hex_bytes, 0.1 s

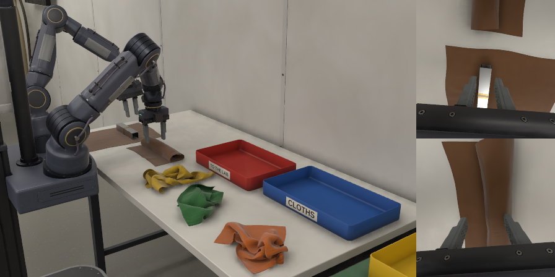R -222 636 1846, 0 100 0, 83 0 55, 62. L -337 582 2029, 8 100 5, -83 10 -55, 30. Base. Camera 1504, -1 33 94, 100 2 0

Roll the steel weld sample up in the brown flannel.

8007EC86D800800800700800800800800800800B90800800800
